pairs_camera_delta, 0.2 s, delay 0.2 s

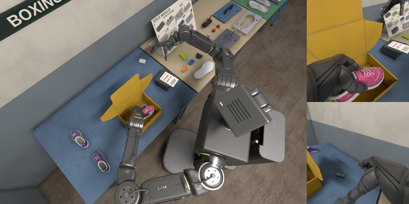R 33 -286 1025, -27 76 59, -90 -41 11, 81, tips 13 -10 103, 18 89 104, 3 90 105, -11 90 102, -24 88 86. L -60 59 967, 42 14 90, 62 67 -40, 33, tips 13 -11 105, 18 -58 105, 3 -56 106, -10 -54 103, -23 -53 92. Base. Camera 1084, 1 -39 -92

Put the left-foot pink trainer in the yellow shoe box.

R: position x=+0 y=+0 z=+0 rotation rx=+0.1 ry=+0.0 rz=+0.0 thumb thumb_x=+0 thumb_y=+0 thumb_z=+0 | L: position x=+1 y=+24 z=+54 rotation rx=+0.0 ry=+0.0 rz=-0.1 grip=-15 thumb thumb_x=+0 thumb_y=-18 thumb_z=-3 index index_x=+0 index_y=+9 index_z=-2 middle middle_x=+0 middle_y=+8 middle_z=-3 ring ring_x=+0 ring_y=+3 ring_z=-1
